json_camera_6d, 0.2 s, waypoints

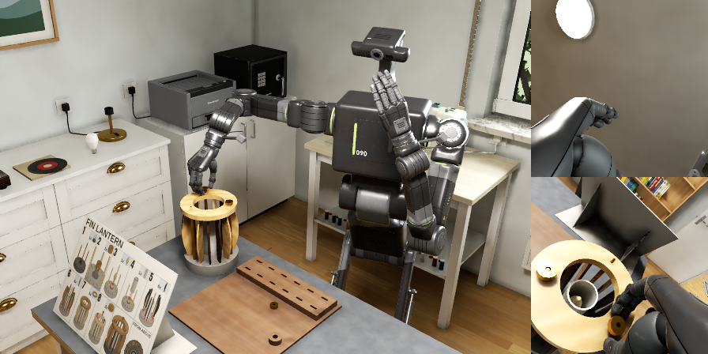R -196 35 1757, 1 89 45, -64 35 -68, 32, tips 15 24 124, 23 70 125, 7 71 126, -10 40 65, -22 39 60. L 329 -246 1479, -34 -81 47, 22 42 88, 96, tips 15 12 123, 21 -106 124, 4 -106 125, -13 -107 122, -28 -104 102. Base. Camera 1885, 0 -90 -44
{"right": {"position": [-0.196, 0.035, 1.757], "rotation": [0.770, 0.286, -0.570, -0.638, 0.353, -0.685], "gripper": 0.032, "thumb": [0.015, 0.024, 0.124], "index": [0.023, 0.070, 0.125], "middle": [0.007, 0.071, 0.126], "ring": [-0.010, 0.040, 0.065], "little": [-0.022, 0.039, 0.060]}, "left": {"position": [0.329, -0.246, 1.479], "rotation": [0.914, -0.403, -0.032, 0.215, 0.418, 0.883], "gripper": 0.096, "thumb": [0.015, 0.012, 0.123], "index": [0.021, -0.106, 0.124], "middle": [0.004, -0.106, 0.125], "ring": [-0.013, -0.107, 0.122], "little": [-0.028, -0.104, 0.102]}, "base": [0.000, 0.000, 0.000]}

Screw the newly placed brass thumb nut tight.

{"right": {"position": [-0.196, 0.034, 1.756], "rotation": [0.961, 0.122, -0.249, -0.277, 0.428, -0.860], "gripper": 0.031, "thumb": [0.015, 0.024, 0.124], "index": [0.023, 0.070, 0.125], "middle": [0.007, 0.071, 0.126], "ring": [-0.010, 0.040, 0.066], "little": [-0.021, 0.039, 0.060]}, "left": {"position": [0.329, -0.246, 1.478], "rotation": [0.914, -0.404, -0.034, 0.216, 0.416, 0.883], "gripper": 0.096, "thumb": [0.015, 0.012, 0.123], "index": [0.021, -0.106, 0.124], "middle": [0.004, -0.106, 0.125], "ring": [-0.013, -0.107, 0.122], "little": [-0.028, -0.104, 0.102]}, "base": [0.000, 0.000, 0.000]}
